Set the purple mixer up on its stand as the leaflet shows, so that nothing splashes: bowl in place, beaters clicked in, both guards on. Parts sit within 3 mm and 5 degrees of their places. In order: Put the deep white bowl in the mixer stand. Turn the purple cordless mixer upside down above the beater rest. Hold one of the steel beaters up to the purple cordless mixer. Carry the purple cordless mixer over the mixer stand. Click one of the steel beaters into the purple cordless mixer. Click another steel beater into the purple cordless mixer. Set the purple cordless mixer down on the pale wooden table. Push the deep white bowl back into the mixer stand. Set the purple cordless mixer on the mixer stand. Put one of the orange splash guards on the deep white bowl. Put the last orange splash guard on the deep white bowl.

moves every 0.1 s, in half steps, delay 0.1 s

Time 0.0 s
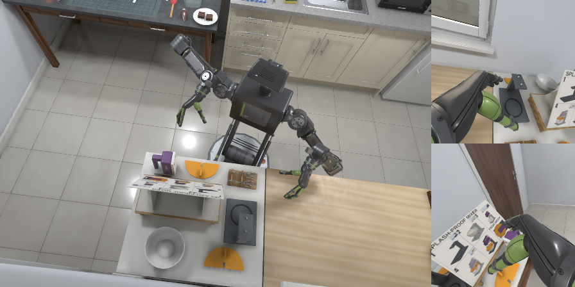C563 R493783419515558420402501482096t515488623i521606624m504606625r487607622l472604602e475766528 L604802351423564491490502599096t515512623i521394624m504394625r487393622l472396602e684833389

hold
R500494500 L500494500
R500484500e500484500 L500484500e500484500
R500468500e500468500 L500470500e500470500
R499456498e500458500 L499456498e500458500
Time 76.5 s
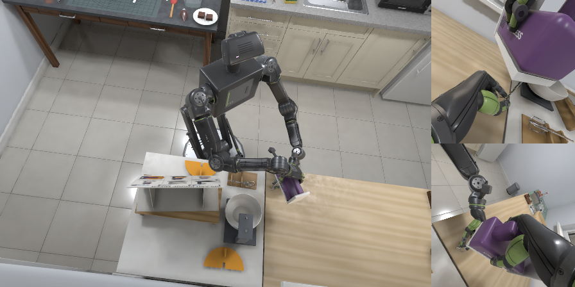C563 R617824366505597478595502531070t516503624i522588626m505588625r488588621l473586609e528808382 L614861371418544464458495591000t515464624i516445625m507456572r490460564l479461558e633834484

Lm500500497r500500497l501500498
Lm500500497r500500497l500500498
Lm500500497r500500497l500500498
hold
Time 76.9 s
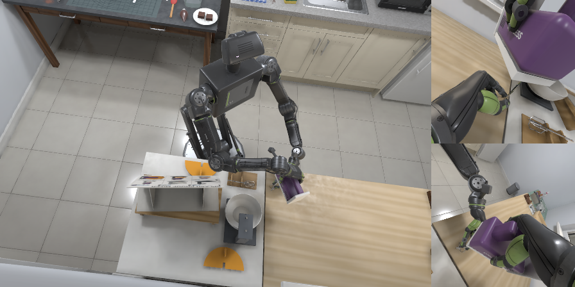C563 R617824366506597478595502531070t516503624i522588626m505588625r488588621l473586609e528808382 L614861371418544464458495591000t515463624i516445625m507456568r490460560l479460555e633834484

R498508499 Lm500500497r500499497l500499498
R497504501
R497496501
R497490501 Lm500500497r500499498l500499498
R498482499
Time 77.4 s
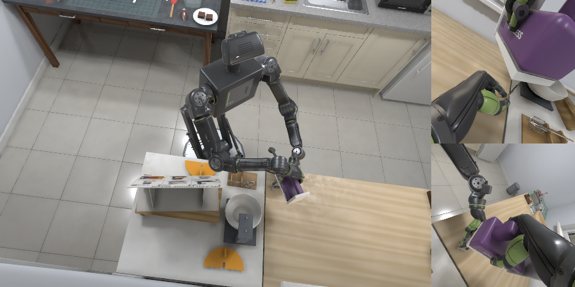C563 R617824365505597478595502531070t516503624i521588626m505588625r488588621l473586609e528808382 L614861371418544464458495591000t515463624i516445625m507456565r490459558l478459552e633834484

R501474498
R504472488 Lm500499499r500499499
R506478479
R507480472 L496494503
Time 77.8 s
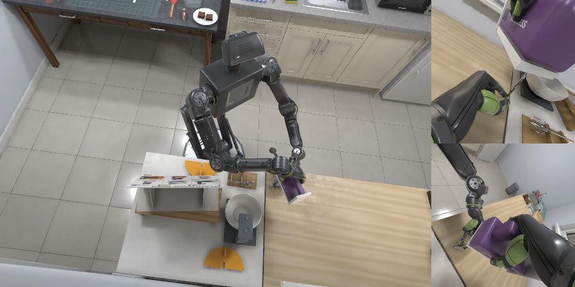C563 R618820362506597478595501531070t516503624i521588626m505588625r488588621l473586609e529805381 L614861371418544464458495591000t515463624i516445625m507455563r490458556l478459551e633834484

R509482473 L497490501
R507482477 L497488501
R504486484 L496488503
Lt507473488i505525487r499499500
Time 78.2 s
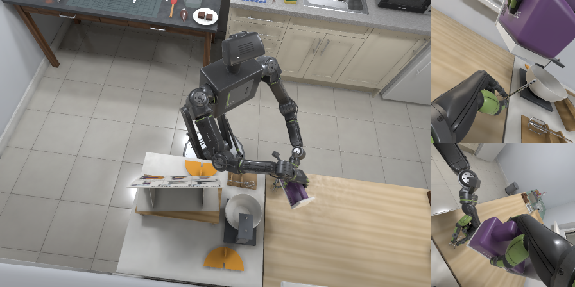C563 R620818357506597478595501531070t516503624i521588626m505588625r488588621l473586609e532801380 L614860371418545464458495591000t512462624i517445625m507455563r490458556l478459551e634834485

R497492501
L499496502
hold
hold
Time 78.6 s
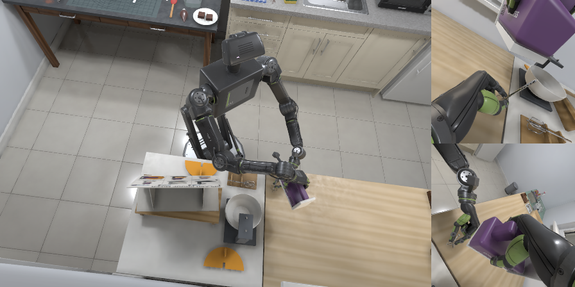C563 R620818357506597478595501531070t516503624i521588626m505588625r488588621l473586609e532801380 L614860371418544464458495591000t512462624i516445625m507455563r490457556l478459551e634834485

hold
R497498505 L496496503501500498500t508473488i505524488
R497500510500500500500 L496496503503498499500
R495504515 L499498502505498503500
R494504521 L499500502509496504500
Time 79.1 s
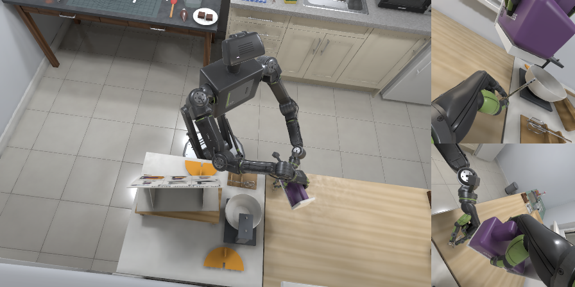C563 R620819358506597479595501531070t516503624i521588626m505588625r488588621l473586609e531802381 L614860371418545464457494590000t514463624i516445625m507455563r490457556l478459551e634833485

R492504525 L498502499510496503500
R491502527 L500502500510494503500
R490502524 L500500500511494505500
R491502518 L501500498511494505500
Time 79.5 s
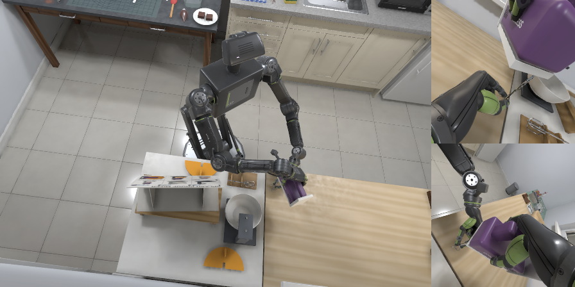C563 R619821362506597478595501531070t516503624i521588626m505588625r488588621l473586609e529806381 L614861371418545465455486588000t514463624i516445625m507455563r490457556l478459551e636832484

R495500511 L499500497510496503500
R498498504 L498500499510496503500
L497498501507498504500
L499498502504498502500
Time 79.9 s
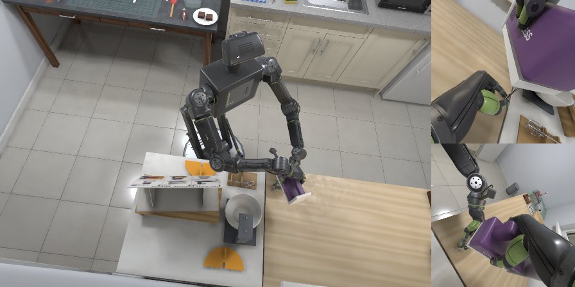C563 R618822364506597479595501531070t516503624i521588626m505588625r488588621l473586609e529807381 L614861370417545466453478585000t514463624i516445625m507455563r490457556l478459551e636831483

hold
hold
hold
hold
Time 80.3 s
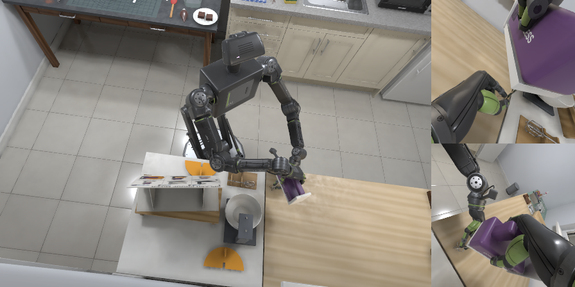C563 R618822364506598479595501531070t516503624i521588626m505588625r488588621l473586609e529807381 L614861370417544465452477585000t515463624i516445625m507455563r490457556l478459551e636831483

R496494503
hold
hold
hold
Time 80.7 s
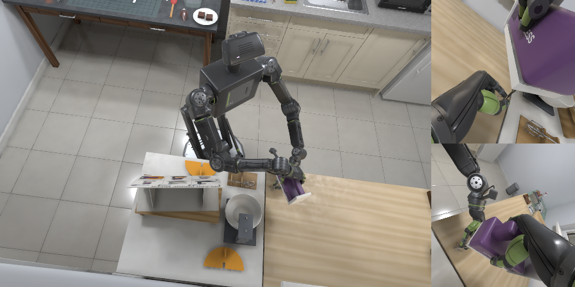C563 R618822364506597479595501531070t516503624i521588626m505588625r488588621l473586609e529807381 L614861370417544465452477585000t515463624i516445625m507455563r490457556l478459551e636831483

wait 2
L496496503
hold
Lt507472488
hold
Rt502551488l500497501
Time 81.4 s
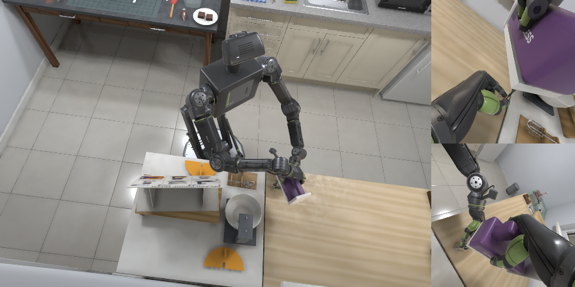C563 R618822364506598479595501531070t516503624i521588626m505588625r488588621l473586609e529807381 L614861370417545466452477585000t516463624i516445625m507455563r490457556l478459551e636831483

hold
hold
Lt503473488
R496496503
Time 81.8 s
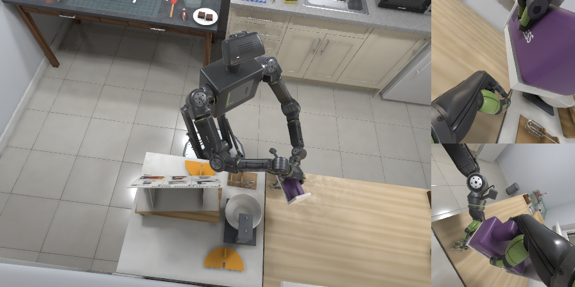C563 R618822364506597479595501531070t517503624i521588626m505588625r488588621l472585609e529807381 L614861370417545465452477585000t518462624i516445625m507455563r490457556l478459551e636831483

hold
Rt500551488r500493500l500499500
R498494504
hold
Lt502473488
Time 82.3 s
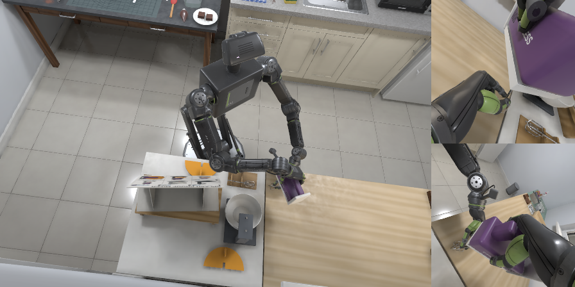C563 R618823364506597479595501531070t517503624i521588626m505588625r488588622l472585609e528807381 L614861370417545465452477585000t518462624i516445625m507455563r490457556l478459551e636831483

hold
hold
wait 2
R497492501t499551488r501493500l501498500
R496492500
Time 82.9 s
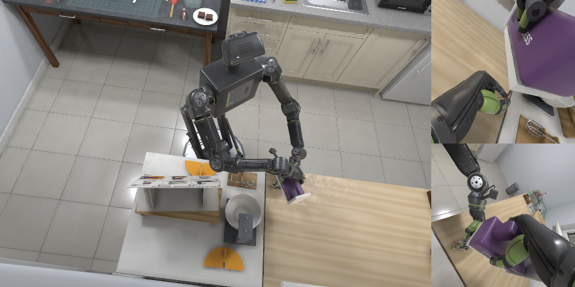C563 R618823364506598479595501531070t517503624i521588626m505588625r488588622l472585609e528807381 L614861370417545465452477585000t517462624i516445625m507455563r490457556l478459551e636831483

Lt501473488i505525487
R496494503
hold
hold
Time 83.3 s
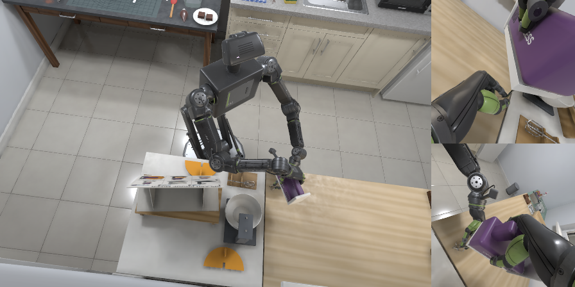C563 R618822364506597479595501531070t517503624i521588626m505588625r488588622l473585609e528807381 L614861370417544465452477585000t515462624i516445625m507455563r490457556l478459551e636831483

hold
R499496502
R499500502
R498504504
R496504503 L497498501
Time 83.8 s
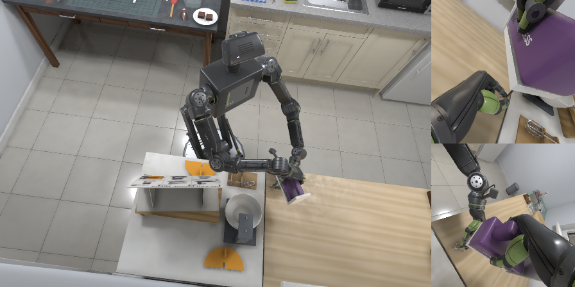C563 R618823364506598479595501531070t517503624i521588626m505588625r488588622l473585609e528808382 L614861370417544465452477585000t515462624i516445625m507455563r490457556l478459551e636831483

R496502503
R496504503
hold
hold
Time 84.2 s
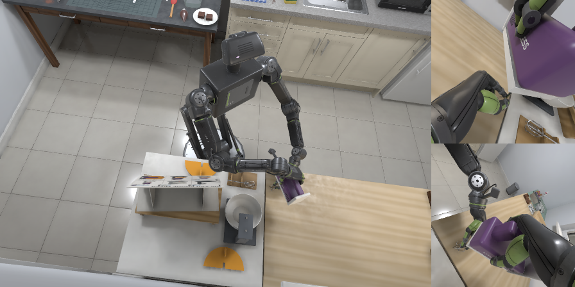C563 R618824364506597478595501531070t515503624i521588626m505588625r488588622l473585609e528808382 L614861370417545465452477585000t515462624i516445625m507455563r490457556l478459551e636831483

hold
hold
Lt504474488
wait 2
R497504501
R497508501
R497510501
hold
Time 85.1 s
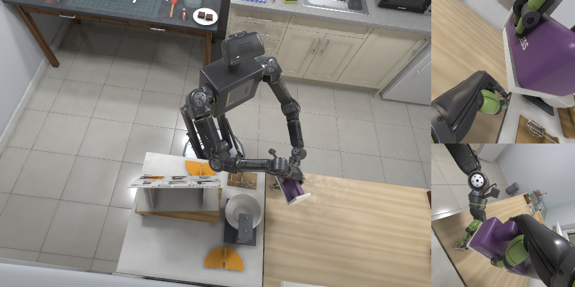C563 R618824364506597478595501531070t514503624i521587626m505588625r488588622l473586609e528808382 L614861370417545465452477585000t515462624i516444625m507455563r490457556l478459551e636831482

R496512503
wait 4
R495508502t504551488r500493500
R496502503
R497496501
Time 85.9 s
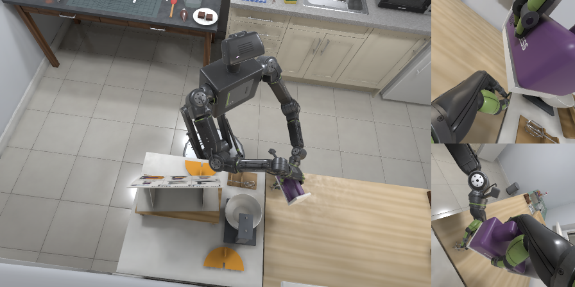C563 R618824364506597478595502531070t515503624i521587626m505588625r488589622l473586609e528808382 L614861370417545465452477585000t515462624i516444625m507455563r490457556l478459551e636831482

R499488502
R500480500
R503474495
R505474485
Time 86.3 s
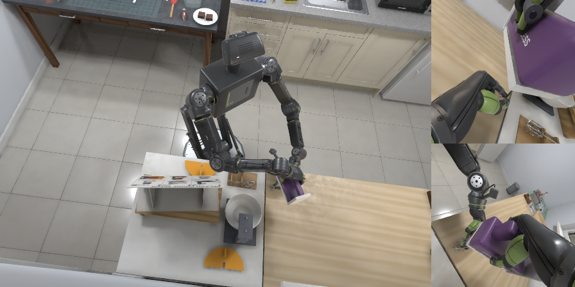C563 R618822363506598479595501531070t517503624i521588626m505588625r488588622l473585609e529806381 L614861370417544466452477585000t515462624i516444625m507455563r490457556l478459551e636831483

R507478477
R507480472 L499494502
R509480473 L499490502
R508482479 L497486501
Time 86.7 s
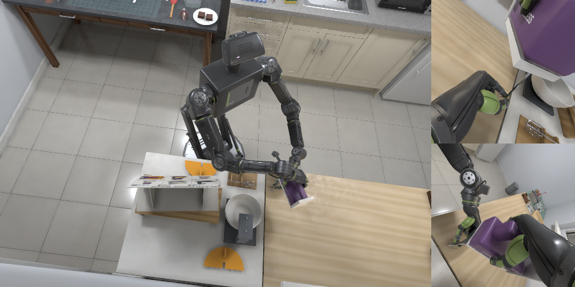C563 R620819357506598479595501531070t517503624i521588626m505588625r488588622l473585609e532802381 L614861370417545466452477585000t515462624i516444625m507455563r490457556l478459551e636831483

R504486487 L496488503
R498490495 L498492504
R497492501496502498500
L497496501
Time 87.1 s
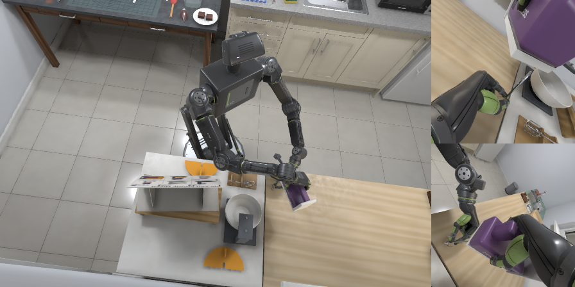C563 R621818355506597478595501531070t517503624i521588626m505588625r488588622l473585609e533800380 L614859370417545466452477585000t515462624i516444625m507455563r490457556l478459551e637831483

hold
hold
Rt500551488
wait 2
R496494504500498500500
R492496507 L499498502498502499500
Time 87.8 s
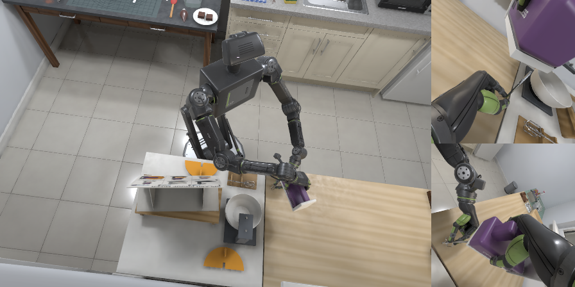C563 R621818355506597478595501531070t517503624i521588626m505588625r488588622l473585609e533800380 L614859370417545466452477585000t515462624i516444625m507455563r490457556l478459551e637831483

R490500515 L498498504496504500500
R489502521 L496498503493504496500
R487504525 L496500504491506496500
R487502527 L496500504489506495500
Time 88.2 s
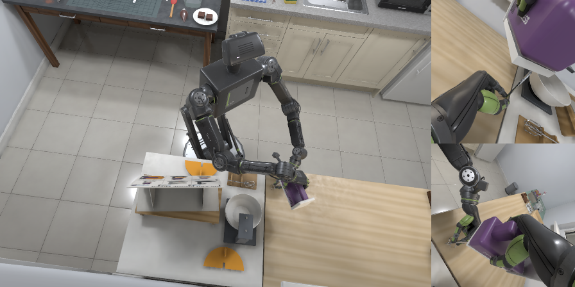C563 R620820358506597478595501531070t517503624i521588626m505588625r488588622l473585609e531803381 L614859370417545466454481587000t515462624i516444625m507455563r490457556l478459551e636831483

R488502528 L496500504489506495500
R491500527t499551488 L498500504491506496500
R492500521 L498500504490506497500
R493500514 L498500504490504497500
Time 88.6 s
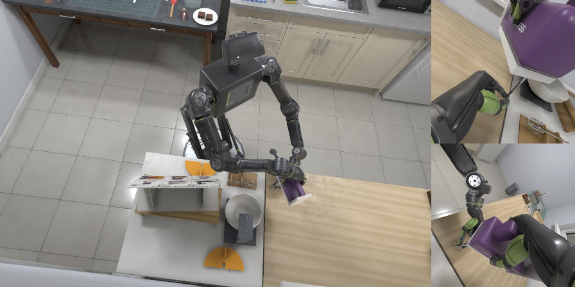C563 R618821363506597478595501531070t517503624i521588626m505588625r488588622l473585609e528807381 L614860371417545467458489590000t515462624i516444625m507455563r490457556l478459551e635833483

R496500509 L496500503495502497500t505475489i505526487
L496498503496502498500
hold
hold
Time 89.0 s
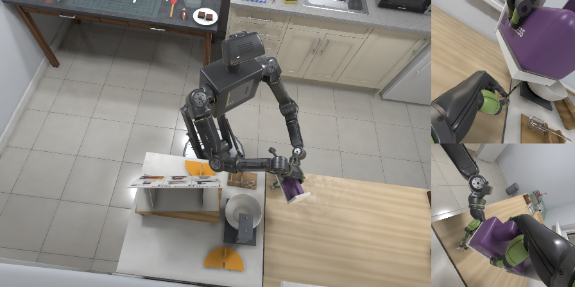C563 R617822365506597478595501531070t516503624i521588626m505588625r488588622l473585609e528807381 L614861371417545466459493591000t516462624i516444625m507455563r490457556l478459551e634833484

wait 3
R499494502
R499496502
hold
R499496502
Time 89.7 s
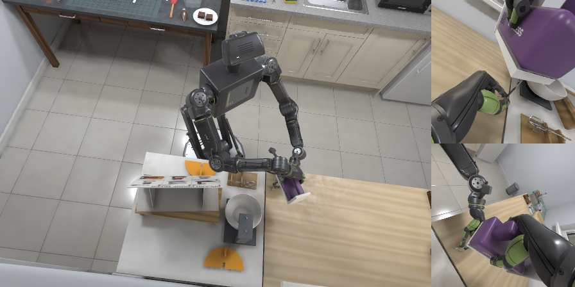C563 R617822365506597478595501531070t516503624i521588626m505588625r488588622l473585609e528807381 L614861371417545466459493591000t516462624i516444625m507455563r490457556l478459551e634833484

hold
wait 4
R498496504
R498498504
R498502504
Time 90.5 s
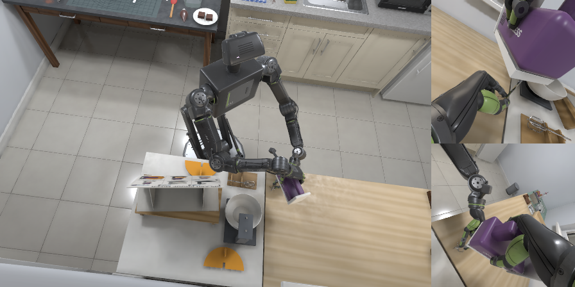C563 R618823365506597478595501531070t516503624i521588626m505588625r488588622l473585609e528808382 L614861371417545466459493591000t516462624i516444625m507455563r490457556l478459551e634833484

R496504503
R496504503 L497498501
R497504501
hold
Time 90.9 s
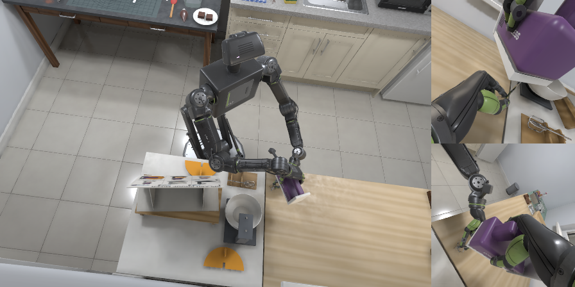C563 R618824365506597478595501531070t515503624i521587626m505588625r488588622l473585609e528808382 L614861371417545466459493591000t516462624i516445625m507455563r490457556l478459551e634833484

hold
hold
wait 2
R496506503
hold
